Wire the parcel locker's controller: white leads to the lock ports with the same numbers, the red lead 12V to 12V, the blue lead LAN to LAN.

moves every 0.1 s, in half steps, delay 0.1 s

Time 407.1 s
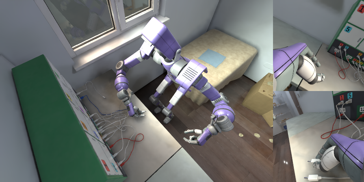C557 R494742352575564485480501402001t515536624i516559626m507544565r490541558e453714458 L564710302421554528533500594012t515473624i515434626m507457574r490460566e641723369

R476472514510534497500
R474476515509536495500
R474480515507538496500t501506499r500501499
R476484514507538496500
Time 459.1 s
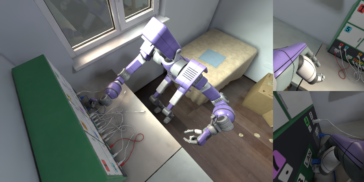C557 R386739368438566458449506586012t516527624i515566625m506543572r490540569e460716433 L564710302421554528533500594012t515473624i515434626m507457574r490460566e641723369

R505502506502490504500m500501502r500500498
R513506512503482505500
R519508515504476507500
R518506513504478507500r500500499
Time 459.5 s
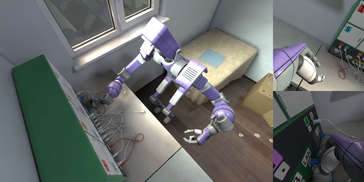C557 R388739369440565455443504582012t516527624i515566625m506543574r490540567e460718438 L564710302421554528533500594012t515473624i515434626m507457574r490460566e641723369

R511504508503486505500e495506534
hold
R500500500
hold
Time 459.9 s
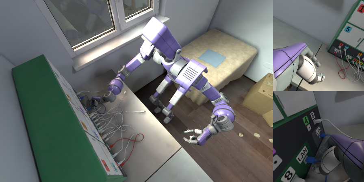C557 R390740371442564450434500575012t516527624i515566625m506544574r490540566e459721445 L564710302421554528533500594012t515473624i515434626m507457574r490460566e641723369

Rt500502500i500498500
Rt499504500i500496500
Ri500496500
Rt499504500i500496500
Rt500503500i500495500
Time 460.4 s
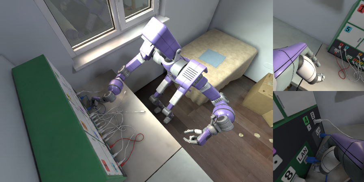C557 R390740371442564450434500576008t515530624i515563625m506544574r490540566e459721445 L564710302421554528533500594012t515473624i515434626m507457574r490460566e641723369

Rt500503500
Rt500503500i500495500
Rt500503500i501495500
Rt500504500i501494500
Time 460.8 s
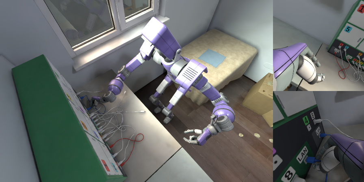C557 R390740371442564450434500576001t515534624i516558626m506544574r490540566e459721445 L564710302421554528533500594012t515473624i515434626m507457574r490460566e641723369

Rt500504500i501494499
Rt500504500i501493499
Rt501500500i501495499
Rt501513496i502484495m500500499r500500499
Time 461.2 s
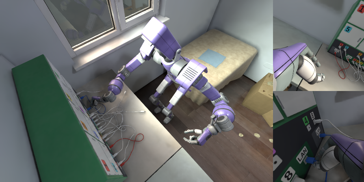C557 R390740371442564450435500576000t515537625i516555626m506544574r490540566e459721445 L564710302421554528533500594012t515473624i515434626m507457574r490460566e641723369

Rt503525489i505472487m500500497r500500497
Rt504534483i507464480
Rm500500497r500500497
Rm500500497r500500497
Rm500500497
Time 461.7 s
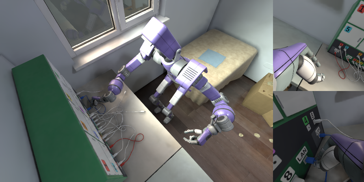C557 R390740371442564450435500576000t515538624i517552626m506544571r490540562e459721445 L564710302421554528533500594012t515473624i515434626m507457574r490460566e641723369

Ri507465480m500500497r500500497
hold
R497500495t504533484m500500497r500501497
R495500491
R495500489m500500497r500501498
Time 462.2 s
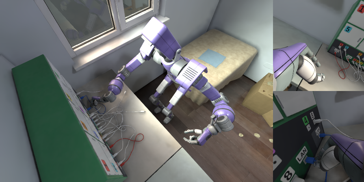C557 R390740371442564450435500576000t515538624i516552626m506544566r490541558e459721445 L564710302421554528533500594012t515473624i515434626m507457574r490460566e641723369

R492500488
R491500487
R490500485m500501498r500501499
R490500485
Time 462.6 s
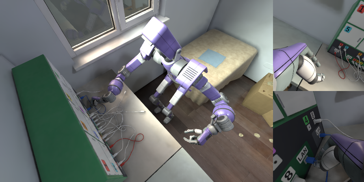C557 R390740370442565450435500576000t515538624i516552626m507544564r490542557e459720444 L564710302421554528533500594012t515473624i515434626m507457574r490460566e641723369

R489500483
hold
hold
hold
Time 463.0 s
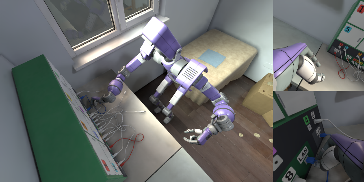C557 R390740370442565451435500576000t514538624i516553626m507545563r490543556e459720444 L564710303421554528533500594012t515473624i515434626m507457574r490460566e641723369

R495500489t505529486i507468483m500500501
R498500496t503514494i503485493m500499505r500499504
R498502496t501496499i499508500m500498508r500498508
R498502496500498500500t501489501i499513500m500500506r500499507
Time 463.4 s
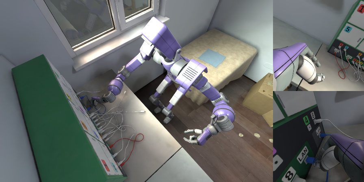C557 R390740370442565450435500576000t515538624i517554626m507544567r490541560e459721445 L564710302421554528533500594012t515473624i515434626m507457574r490460566e641723369

Rt500488501i498514499m500500506r500499507
Rt500491501i499512499m500500505r500499505
Rt500497500i499505499m500499503r500499505
Ri500500501
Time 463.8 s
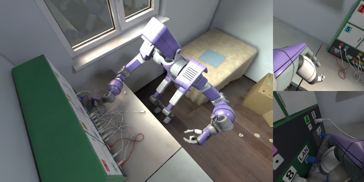C557 R390740370443565450434500575014t515527624i515568625m507543574r490540568e459720444 L564710302421554528533500594012t515473624i515434626m507457574r490460566e641723369

Rt500501500i500498501r500500501
hold
R501498502i500498500m500501501r500501499
R508490507r500501498
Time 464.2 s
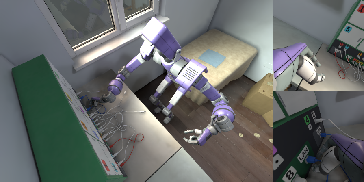C557 R390740370443565450434500575012t515528624i515567626m507543574r490540569e459720444 L564710302421554528533500594012t515473624i515434626m507457574r490460566e641723369

R517482516500498500500r500500498
R531468527498490496500
R544458534498482492500e486496565
R553452538499474489500r500500499e485490577
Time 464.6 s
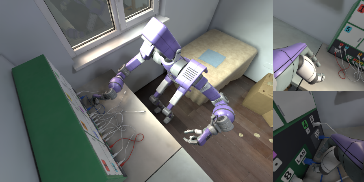C557 R395735374446565446431502572012t515528624i515566626m507544575r490540567e459721449 L564710302421554528533500594012t515473624i515434626m507457574r490460566e641723369

R559454537500468487500e488486578
R564460528499464485500e492486572
R564470519501464484500e494486559
R564478508502462486500e497486547
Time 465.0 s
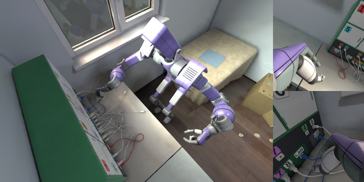C557 R408726380466569436417510554012t515528624i515566626m507544575r490540566e456719465 L564710302421554528533500594012t515473624i515434626m507457574r490460566e641723369

R564486501502464486500
R563490495503464485500
R561494492503464485500
R562498489506462486500
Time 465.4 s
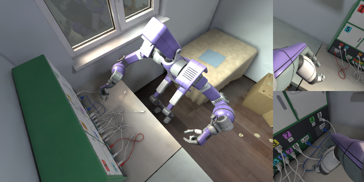C557 R424723380494573432406519529012t515528624i515566626m507544575r490540566e456716474 L564710302421554528533500594012t515473624i515434626m507457574r490460566e641723369

R564502485506462486500
R562500482507464487500
R569502481507464487500e494492492
R574504478509464487500
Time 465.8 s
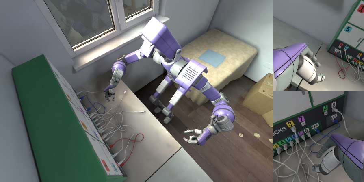C557 R439724377519576437404527504012t515528624i515566626m507544575r490540566e455715474 L564710302421554528533500594012t515473624i515434626m507457574r490460566e641723369

R579502478508464489500
R584504475507466492500
R584506475506466495500
R565506478500466500500
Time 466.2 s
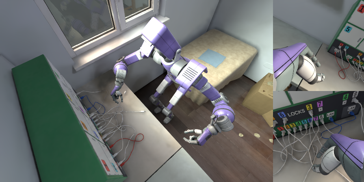C557 R455725373536577447407533485012t515528624i515566626m507544575r490540566e455716469 L564710302421554528533500594012t515473624i515434626m507457574r490460566e641723369

R544506485493464504500
R530506489489464505500
R524504490489464505500
R521504489488464504500
